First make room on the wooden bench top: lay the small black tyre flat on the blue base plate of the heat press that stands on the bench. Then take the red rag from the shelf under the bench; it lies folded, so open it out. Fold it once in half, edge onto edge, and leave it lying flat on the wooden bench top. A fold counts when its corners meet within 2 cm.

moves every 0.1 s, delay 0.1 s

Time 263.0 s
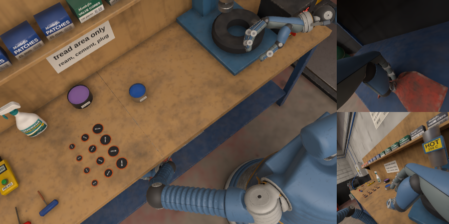C563 R573763449439550438421470553045t526539698i537610700m508610700r478612694e746750456 L427980372498600501599502486002t528438694i537412697m507408698r478408694e459823304

Li500508498
Lt500489497i500509498m500506499r500503500
Li499510497r500503500
Lt500488496i499510497m501506498
Lt501486496i499511497m501507498r500503500
hold
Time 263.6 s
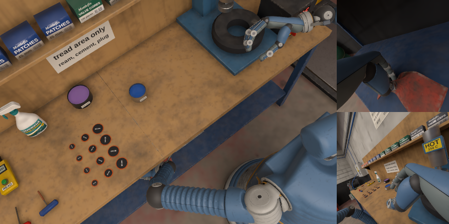C563 R573763449439549438421470553045t526539698i537610700m508610700r478612694e746750456 L427980372498600501599502486000t528439695i536413698m508412698r478415694e459823304

Li500511496
Lt501484495i500512496m500507498r500502500
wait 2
L502501499i500513495r500501500
L502498499t501483494m500507497
L502492499
L501486499r500501500
L500478499
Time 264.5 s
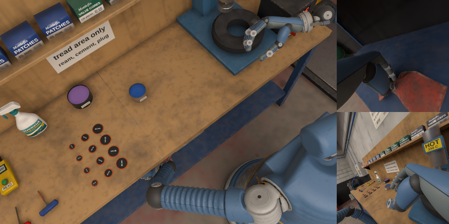C563 R573763449439550438421470553045t526539698i537610700m508610700r478612694e746750456 L427978372498600501599502486000t528439696i538414699m507414699r478417694e459821304

L500473499
L500473500
L500476499
L500482500
L500487499
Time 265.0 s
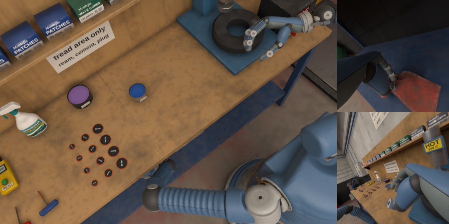C563 R573763449439550438421470553045t526539698i537610700m508610700r478612694e746750456 L427969372498600501599502486000t528439696i538414699m507414699r478418694e456815301

L499492500
L500495500
L501497500500501500500
hold
hold
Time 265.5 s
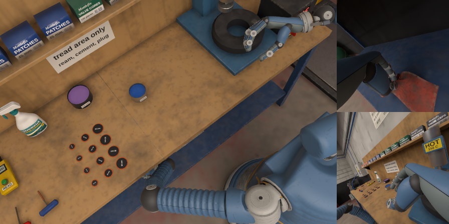C563 R573763449439550438421470553045t526539698i537610700m508610700r478612694e746750456 L427967372498600501599502485000t528439696i538414699m507414699r478418694e455813300

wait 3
Le501499509
Le500493518
Le500488526
Le500485530
Le501485532
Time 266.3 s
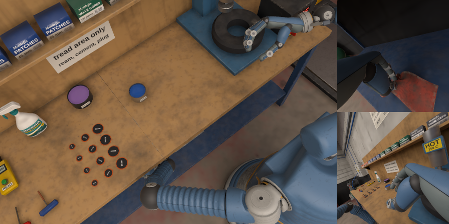C563 R573763449439550438421470553045t526539698i537610700m508610700r478612694e746750456 L427967372498600501599502485000t528439696i538414699m507414699r478418694e455809305

L500498500e503485535
Le504486535
L500498501
hold
L500499500
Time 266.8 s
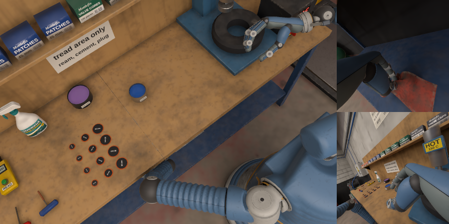C563 R573763449439550438421470553045t526539698i537610700m508610700r478612694e746750456 L427967371498600501599502485000t528439696i538414699m507414699r478418694e455807308

hold
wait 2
L501498501
Le501508493
Le501512484
Le501516478
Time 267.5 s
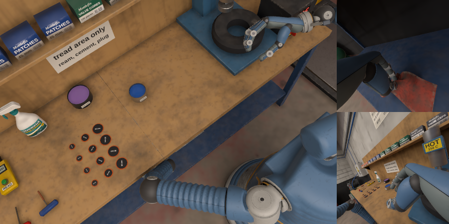C563 R573763449439550438421470554045t526539698i537610700m508610700r478612694e746750456 L427967372498600501599502485000t528439696i538414699m507414699r478418694e455808308

Le502518477
L500498499
R501498499
hold
L500499499
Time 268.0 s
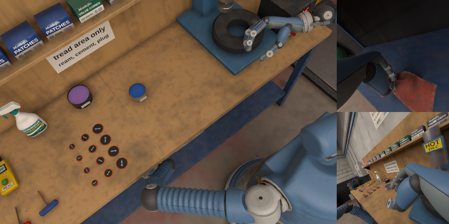C563 R573763449439550438421470553045t526539698i537610700m508610700r478612694e746750456 L427967371498600500599502485000t528439696i538414699m507414699r478418694e455813300

L500499499501500500500
R501499499
hold
L501498500
L502495497501501500500
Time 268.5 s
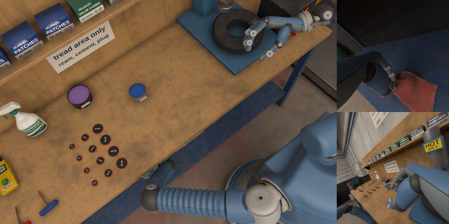C563 R573763449439550438421470553045t526539698i537610700m508610700r478612694e746750456 L427967371498600501599502485000t528439696i538414699m507414699r478418694e455813300

L504490494502502500500
L509481488504503499500
L513472483506504499500e493484463
L518462476508505498500e492476447
L522454471510506497500e495474433
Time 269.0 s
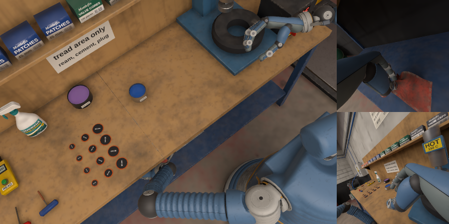C563 R573763449439549438421470553045t526539698i537610700m508610700r478612694e746750456 L431960367498600507598503481000t528439696i538414699m507414699r478418694e453807289

L526449467511507497500e499470424
L528446465512507497500e505470419
L529445465512506497500e511471418
R501499499 L530445465513506497500
L530445467513505497500
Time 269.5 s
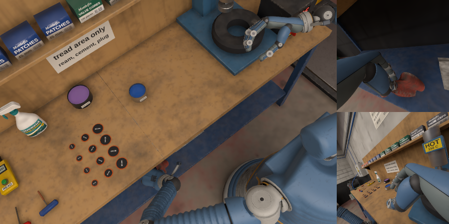C563 R573763449439549438421470553045t526539698i537610700m508610700r478612694e746750456 L440941355502598520596504474000t528439696i538414699m507414699r478418694e453798263

L530446467513505497500
L528450470513504498500
L525454474512504498500
L520464479509503498500
L516473485507502498500
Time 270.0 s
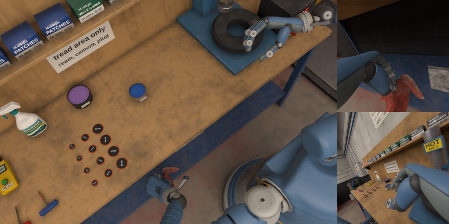C563 R573763449439549438421470553045t526539698i537610700m508610700r478612694e746750457 L452919343505592538595508468000t528439696i538414699m507415699r478418694e466787227

L510484491
hold
hold
hold
hold
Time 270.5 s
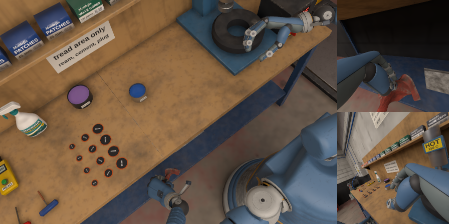C563 R572763449439550438421470553045t526539698i537610700m508610700r478612694e746750457 L454915341507591541594507468000t528439696i538414699m507415699r478418694e470785222

hold
hold
hold
hold
hold
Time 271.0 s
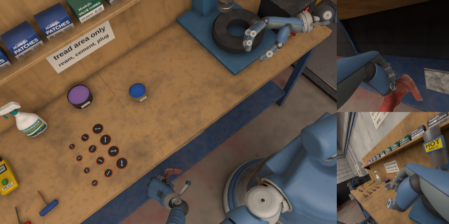C563 R572763449439550438421470553045t526539698i537610700m508610700r478612694e746750457 L454915341507591541594507468000t528439696i538414699m507415699r478418694e470785222

hold
hold
R498502499500501500500 L504493497501501500500
R493505498499502500500 L507488494503502500500
R484512497498503500500 L513477489506502499500
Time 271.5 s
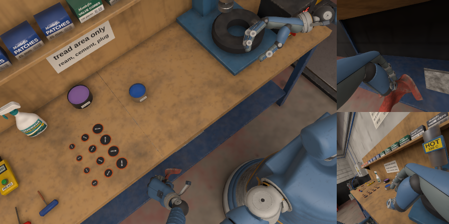C563 R572763449439550438421470554045t526539698i537610700m508610700r478612694e746750457 L455915341507591541594507467000t528439696i538414699m507415699r478418694e470785221

R476518495497504501500 L518468484508503499500
R466527495496506501500 L524458480510504498500
R458532493495508501500 L529450477512506497500
R454536493494509501500 L533445477514508496500
R453536492494509501500 L534443478514510495500
